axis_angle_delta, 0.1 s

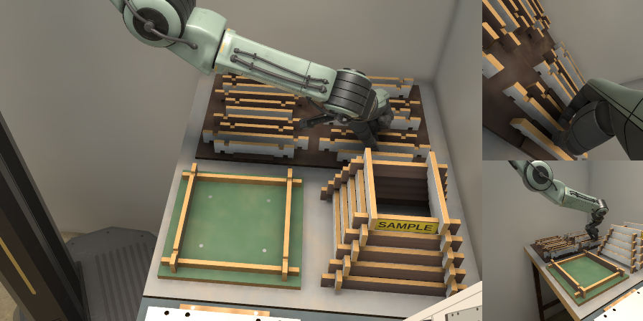R 681 -223 44, 34 -22 -91, 54 84 0, 1, tips 19 42 149, 21 71 151, 8 52 90, -14 49 79. Base. Camera 160 -864 818, 22 65 -73, 94 -34 -2

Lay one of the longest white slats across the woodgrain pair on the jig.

position: 0.0 0.0 -0.1; gripper: 0.0; thumb: 0.0 0.7 0.0; index: 0.1 -0.6 0.0; middle: 0.0 0.0 0.0; ring: 0.0 0.0 -0.1
